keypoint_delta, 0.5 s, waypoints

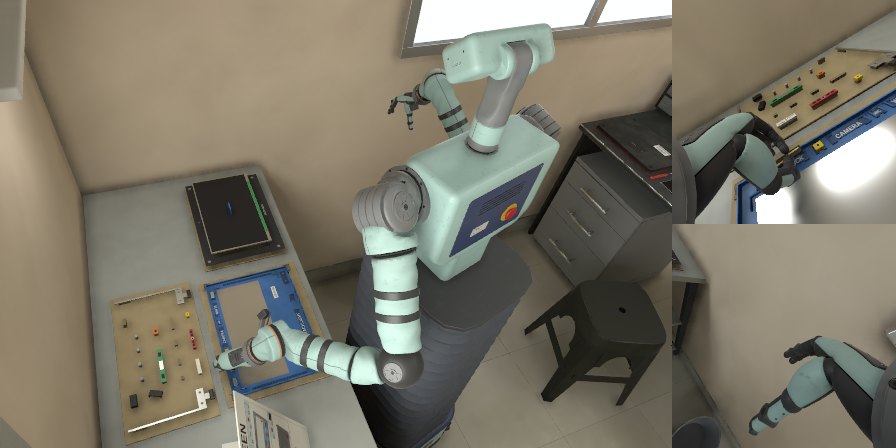R 296 943 1351, 0 100 0, -59 0 81, 81, tips 13 -10 103, 18 89 104, 3 90 105. L -157 1159 584, -13 95 29, 92 0 40, 1, tips 15 -28 91, 16 -45 92, 6 -37 57. Base. Camera 2005, 7 73 68, 100 -9 0

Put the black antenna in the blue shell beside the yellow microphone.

R500500500 L498500500497501499505501503t500496499i501503498m500500500 B500500500
